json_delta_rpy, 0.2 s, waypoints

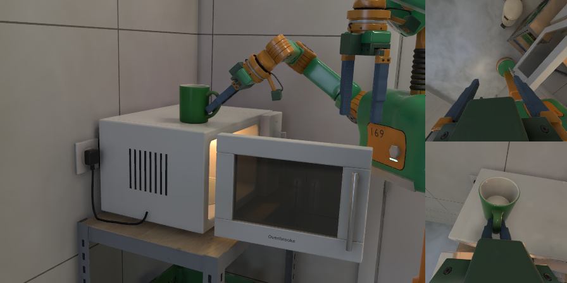R 468 -261 261, 58 -47 -67, -63 -77 0, 14. L 336 182 310, 0 0 -100, 0 -100 0, 80. Camera 824 872 419, -30 -93 -20, -95 30 2

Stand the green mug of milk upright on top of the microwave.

{"right": {"position": {"x": 0.4, "y": 0.6, "z": -2.2}, "rotation": {"roll": 0.1, "pitch": 0.5, "yaw": 0.0}, "grip": 0.45}, "left": {"position": {"x": 0.4, "y": -0.2, "z": 0.0}, "rotation": {"roll": 0.0, "pitch": 0.1, "yaw": 0.0}}}
